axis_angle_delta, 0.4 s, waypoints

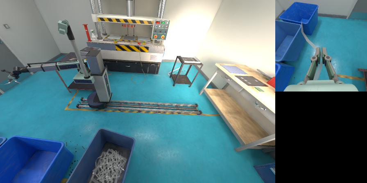R 856 364 934, 78 13 -62, 16 -99 1, 4. Base. Camera -767 1359 1744, -4 -72 -69, -100 1 5

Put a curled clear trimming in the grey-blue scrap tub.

position: -0.1 0.0 0.1; gripper: 0.0
base: -6.3 0.3 6.8
